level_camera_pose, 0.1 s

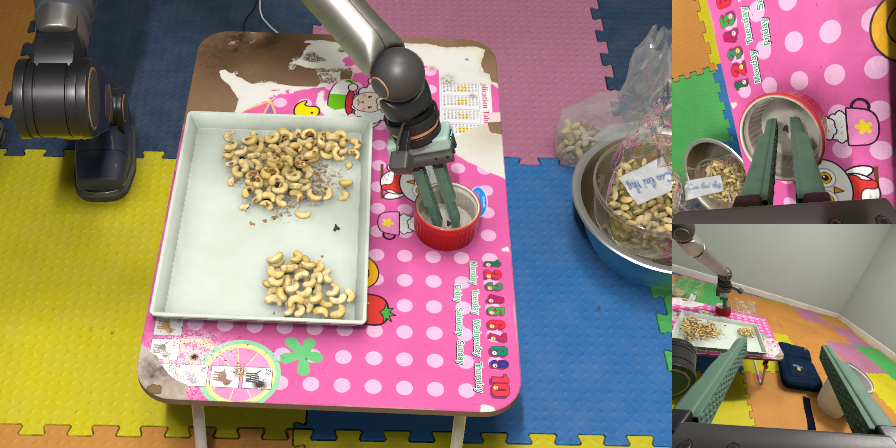R -618 832 1056, 90 11 -43, -39 -28 -88, 80. L 157 1129 1007, 32 93 -20, -93 35 11, 13. Camera 1440, 1 75 66, 100 -1 0
R345708514590511457461472412080 L539782502532593480407535511013

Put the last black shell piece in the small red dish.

hold
